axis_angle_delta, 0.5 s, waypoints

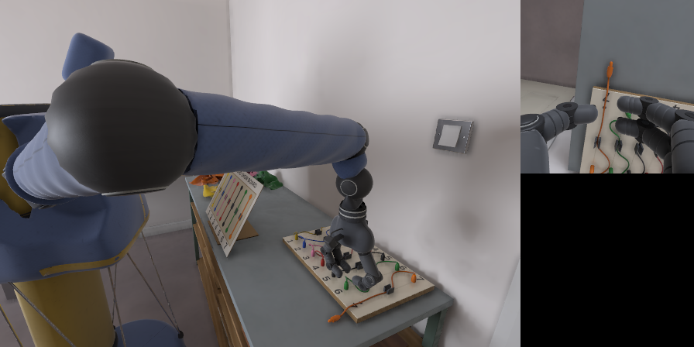R 811 -402 124, 7 3 -100, -37 93 0, 23, tips 0 -23 159, 15 22 160, -15 22 160. Base. Camera 519 -889 566, 13 95 -29, 99 -14 -1

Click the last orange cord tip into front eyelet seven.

position: -2.6 -0.8 -4.8; rotation: -0.22 0.61 -0.76 7.0; gripper: 2.3; thumb: 0.0 0.0 0.0; index: 0.0 0.0 0.0; middle: 0.0 0.1 0.0
base: 0.0 0.0 0.0
